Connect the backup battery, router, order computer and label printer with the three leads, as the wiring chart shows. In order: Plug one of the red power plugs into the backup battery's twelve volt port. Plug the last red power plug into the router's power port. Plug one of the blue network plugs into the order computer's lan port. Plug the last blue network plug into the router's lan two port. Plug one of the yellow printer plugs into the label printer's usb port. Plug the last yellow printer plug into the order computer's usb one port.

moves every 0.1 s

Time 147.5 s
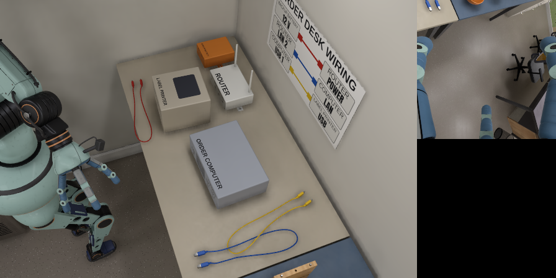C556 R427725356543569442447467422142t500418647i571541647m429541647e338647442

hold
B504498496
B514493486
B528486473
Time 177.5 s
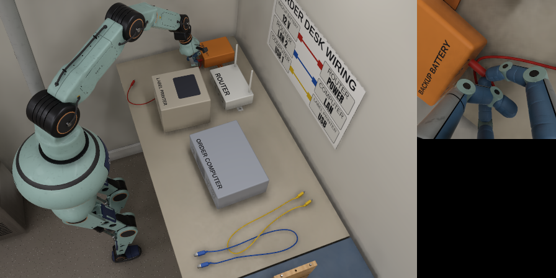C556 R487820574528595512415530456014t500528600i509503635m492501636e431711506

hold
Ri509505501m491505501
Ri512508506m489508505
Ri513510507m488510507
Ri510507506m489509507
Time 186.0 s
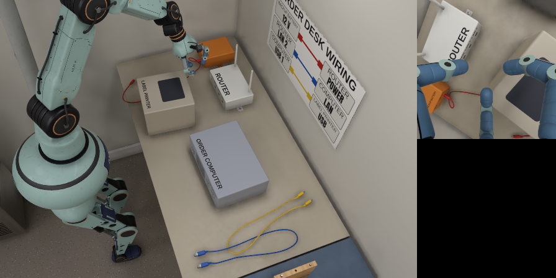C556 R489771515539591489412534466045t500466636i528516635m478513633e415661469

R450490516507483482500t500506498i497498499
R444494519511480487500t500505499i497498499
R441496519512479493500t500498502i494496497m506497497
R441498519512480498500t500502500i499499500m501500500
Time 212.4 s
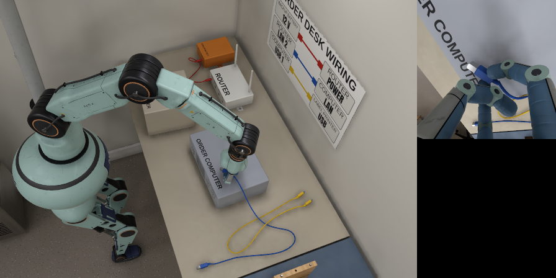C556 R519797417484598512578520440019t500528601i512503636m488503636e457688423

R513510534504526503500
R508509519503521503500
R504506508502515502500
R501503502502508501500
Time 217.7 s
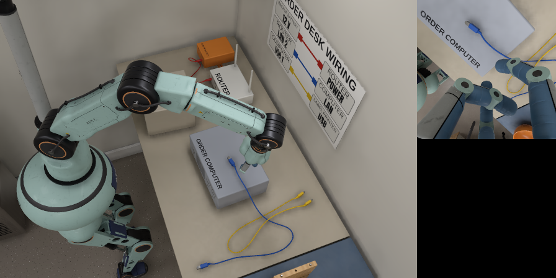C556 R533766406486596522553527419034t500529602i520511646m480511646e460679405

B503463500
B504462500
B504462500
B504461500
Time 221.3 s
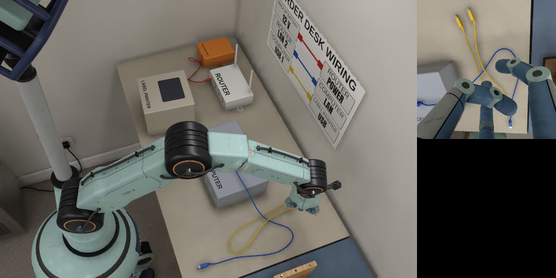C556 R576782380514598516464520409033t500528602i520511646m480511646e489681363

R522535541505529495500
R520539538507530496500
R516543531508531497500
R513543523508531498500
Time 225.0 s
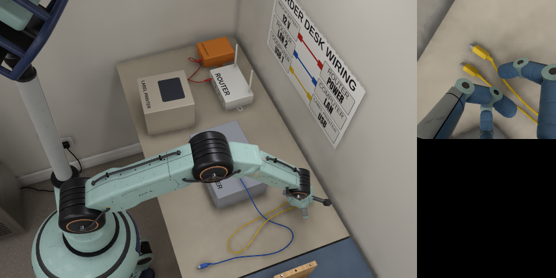C556 R586817396528594520423534446035t500528600i521512632m479512632e501704372

R509505503t500501501
R517509505
R519512506t500500502
R517513506500501500500
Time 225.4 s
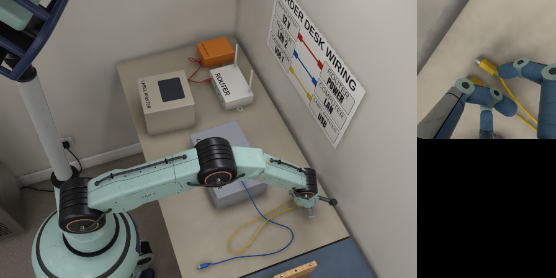C556 R592821398528594519423534446036t500528602i521512632m479512632e504711373

R510514503t500500501
R504513501
R501508500
hold
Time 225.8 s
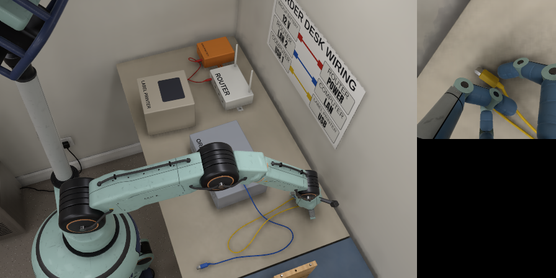C556 R594826399528594519422534447035t500528602i521512632m479512632e506718374

hold
Ri493496502m507496502
hold
Ri493496502m507496502
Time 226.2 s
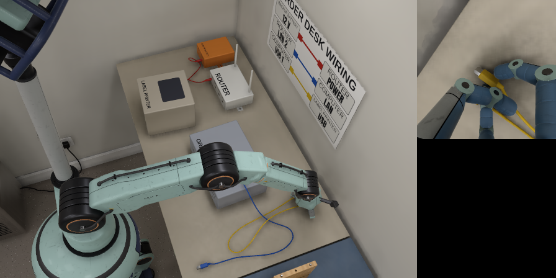C556 R594826399528594519422534447027t500528602i516509634m484509634e506718374

Ri491495499m508495499
Ri491495498m509495498
Ri490495497m510495497
Rt500500499i490495496m510496497
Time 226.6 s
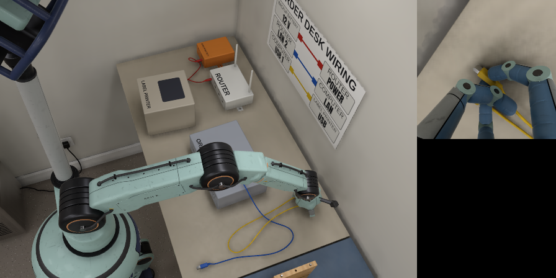C556 R594826399528594519422534447018t500528602i511504635m489504635e506718374

Rt500500498i488496494m512497495
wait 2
Rt500500501
Ri488499493
hold
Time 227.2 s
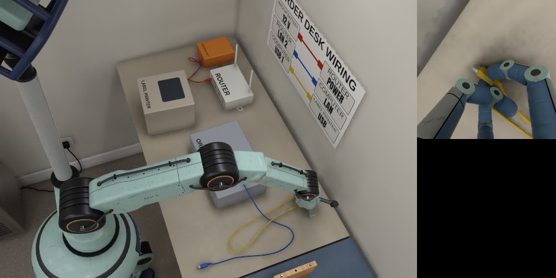C556 R594826399528594519422534447018t500528601i511503636m490503636e506718374

R500495500
R500486500
R500478500
R500473500
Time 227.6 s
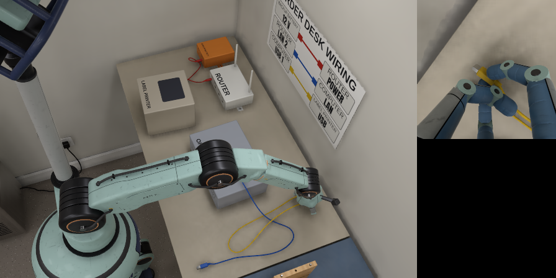C556 R594820399528594519422534447018t500528602i511503636m490503636e505714373

R500478500
R500489500
hold
hold
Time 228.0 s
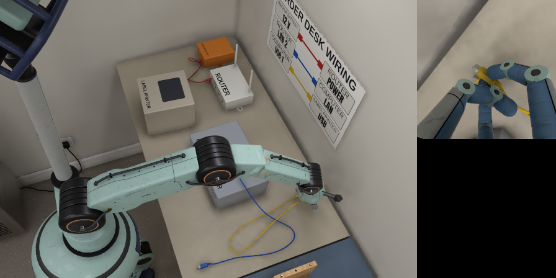C556 R594814399528594519422534447018t500528602i511503636m490503636e503710373

hold
hold
R491489498500500501500
R482477497499499502500
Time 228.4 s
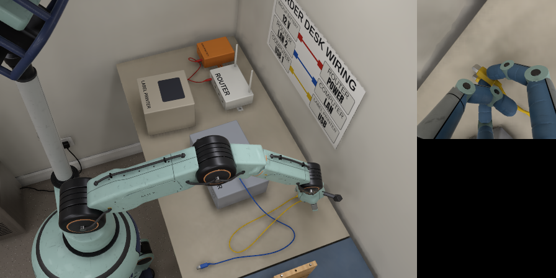C556 R593813399528594519422534447018t500528602i511503636m490503636e503708373

R471462495495493504500
R463455495490487506500
R459451494486483508500
R457452493484481509500
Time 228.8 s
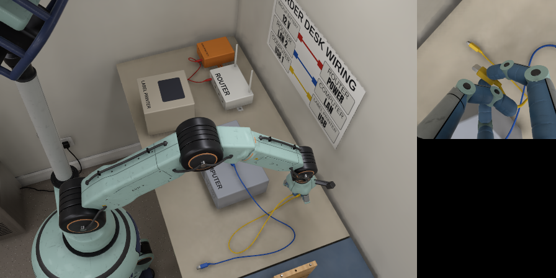C556 R578795396519598511430521431018t500528602i511503636m490503636e493689374

R454455493483480510500
R452459493482481511500
R449460492481481511500
R449462492480481511500
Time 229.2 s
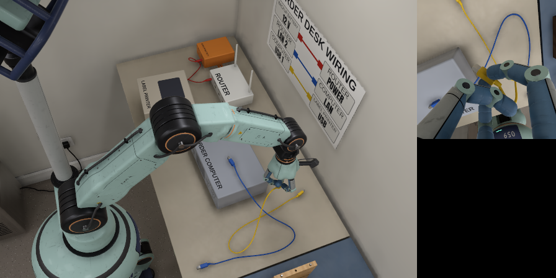C556 R559778393507599492449496414018t500528602i511503636m490503636e479674376

R448462492479480511500
R448462492478480511500
R449462491477481510500
R449462491476481510500
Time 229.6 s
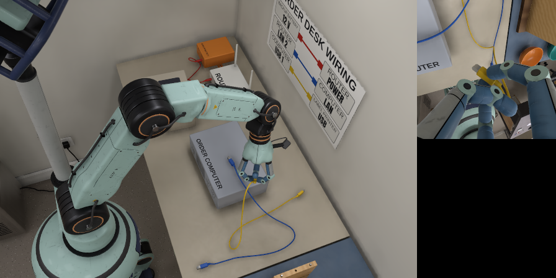C556 R534760388500591459482460410018t500528602i511503636m490503636e464663379

R448462491476480509500
R449466492479482508500
R448482494485485508500
R450502496489489510500
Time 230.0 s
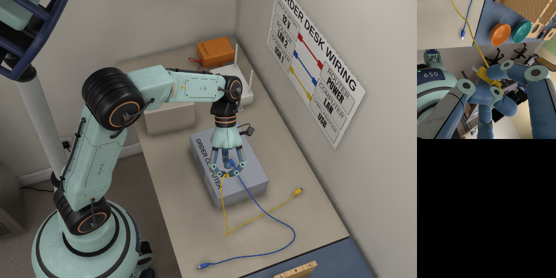C556 R511746384505576435511435425018t500528602i511503636m490503636e449655378

R459528499489492514500
R467549503486493517500
R472558505485493519500
R472560505487492520500
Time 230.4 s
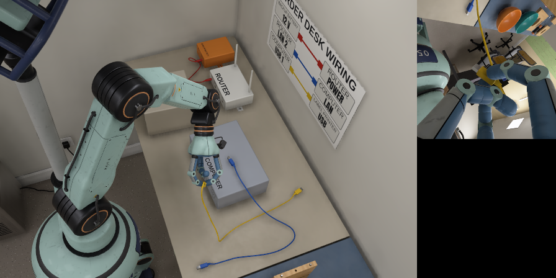C556 R495764384498562422536427442018t500528602i511503636m490503636e455662389

R472558504494492521500
R472558504501493523500
R474558505506495524500
R478559506508497523500
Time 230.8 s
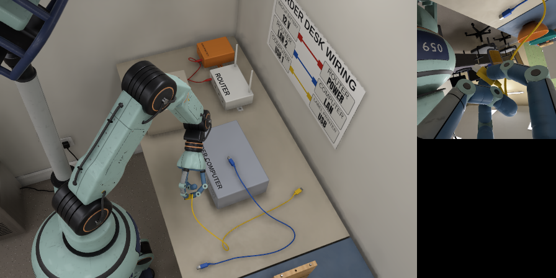C556 R483790386487557419564443449018t500528602i511503636m490503636e466677404

R484560508509498520500
R488560510510499517500
R492550509507500512500
R495537506503500507500
